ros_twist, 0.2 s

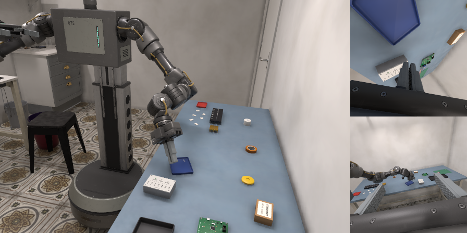R 435 -71 439, 16 99 -7, 98 -15 11, 110. L 573 581 74, 57 43 -70, 18 77 62, 3. Camera 1259 738 549, -89 -20 -40, -24 97 4

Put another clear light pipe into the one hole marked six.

right_twist: {linear: {x: 0.000, y: 0.000, z: 0.000}, angular: {x: 0.00, y: 0.00, z: 0.00}}
right_gripper: {position: 0.110}
left_twist: {linear: {x: 0.039, y: 0.003, z: 0.005}, angular: {x: 0.82, y: 0.20, z: -0.98}}
left_gripper: {position: 0.006}
